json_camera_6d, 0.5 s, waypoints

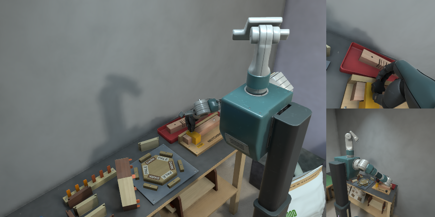R 153 103 1687, 5 81 59, -31 -55 78, 28, tips 14 24 124, 24 67 125, 7 67 125, -10 43 56, -22 41 51. Base. Camera 1186, -5 -81 -59
{"arm": {"position": [0.153, 0.103, 1.687], "rotation": [-0.949, 0.220, -0.225, -0.311, -0.545, 0.779], "gripper": 0.028, "thumb": [0.014, 0.024, 0.124], "index": [0.024, 0.067, 0.125], "middle": [0.007, 0.067, 0.125], "ring": [-0.010, 0.043, 0.056], "little": [-0.022, 0.041, 0.051]}, "base": [0.000, 0.000, 0.000]}

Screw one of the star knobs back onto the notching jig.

{"arm": {"position": [0.155, 0.107, 1.689], "rotation": [-0.995, 0.090, -0.033, -0.080, -0.586, 0.807], "gripper": 0.014, "thumb": [0.021, 0.066, 0.105], "index": [0.021, 0.046, 0.118], "middle": [0.005, 0.046, 0.116], "ring": [-0.010, 0.042, 0.056], "little": [-0.021, 0.041, 0.052]}, "base": [0.000, 0.001, 0.000]}
